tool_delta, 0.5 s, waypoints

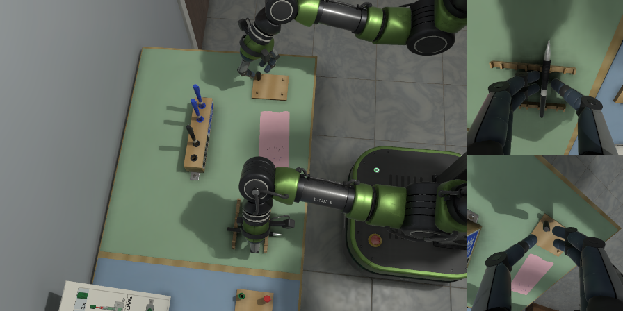R -27 1076 631, 0 100 0, 84 0 54, 24, tips 0 -21 146, 12 20 147, -12 20 147. L -38 1125 202, 0 100 1, -13 1 -99, 17, tips 0 18 146, 12 -17 147, -12 -16 147. Base. Camera 1145, -8 94 34, 100 9 0

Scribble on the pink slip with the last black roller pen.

R500500500500500500501t500500500i500499500m500500500 L500500500500500500483t500494500i500507500m500505500 B500500500
